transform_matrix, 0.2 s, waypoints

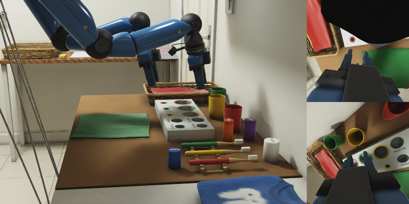R 677 -212 133, 27 9 -96, -55 -80 -23, 34. L 528 -109 132, 24 4 -97, -56 -81 -17, 35. Base. Camera 36 -1424 447, 34 90 -27, 94 -35 0
right matrix: 0.789 -0.552 0.267 0.677 -0.591 -0.802 0.086 -0.212 0.167 -0.226 -0.960 0.133; gripper: 0.034
left matrix: 0.792 -0.559 0.244 0.528 -0.584 -0.811 0.039 -0.109 0.176 -0.174 -0.969 0.132; gripper: 0.035
base: 0.000 0.000 0.000

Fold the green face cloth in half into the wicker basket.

right matrix: 0.790 -0.550 0.270 0.678 -0.590 -0.803 0.089 -0.211 0.168 -0.230 -0.959 0.132
left matrix: 0.795 -0.553 0.248 0.528 -0.579 -0.814 0.043 -0.108 0.178 -0.178 -0.968 0.132
base: -0.019 0.001 -0.118
